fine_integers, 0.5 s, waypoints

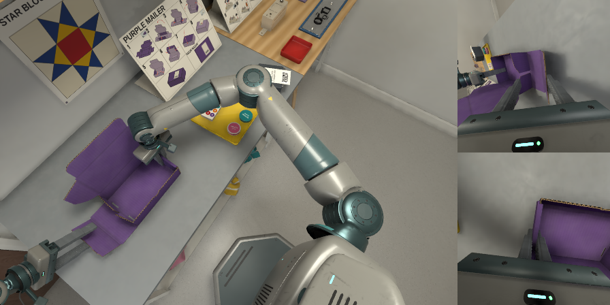R 661 -95 27, 1 0 -100, -6 100 0, 9. L 636 242 81, 4 -72 -69, -4 69 -72, 70. Base. Camera 249 42 911, 24 -33 -91, -79 -62 1
66088,-9493,2689,-935,31280,-20,881,63601,24178,8140,-835,28699,-12217,7008,0,0,0

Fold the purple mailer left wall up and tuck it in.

66035,-9333,2303,-922,31374,81,0,63364,16371,8140,-882,27685,-14220,6995,-28,11,2
